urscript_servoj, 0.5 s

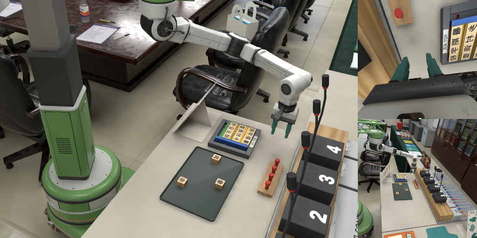R joints -29 67 88 78 -67 -88 -115, 839 -133 107, 0 0 -100, -92 40 0, 45. Torso joints 483. Base. Camera 434 -1298 1042, -1 80 -61, 100 3 3
servoj([-0.5105, 1.1672, 1.5294, 1.3679, -1.1658, -1.5279, -2.0135])
rq_move(133)
set_torso([0.483])
set_base([0.000, 0.000, 0.0000])

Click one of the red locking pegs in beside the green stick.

servoj([-0.5100, 1.1668, 1.5298, 1.3664, -1.1648, -1.5273, -2.0123])
set_base([-0.031, -0.091, -0.0001])
